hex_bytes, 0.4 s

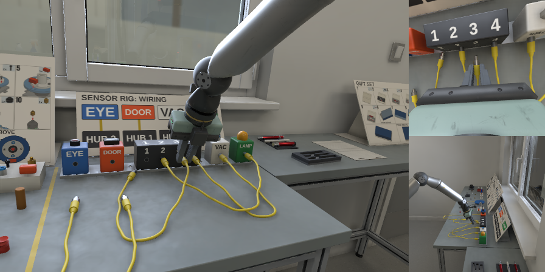R -29 234 623, -22 91 35, 93 9 35, 13. Camera 296, 2 27 96, 100 -9 0

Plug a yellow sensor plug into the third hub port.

8628308E58238017D2FF4
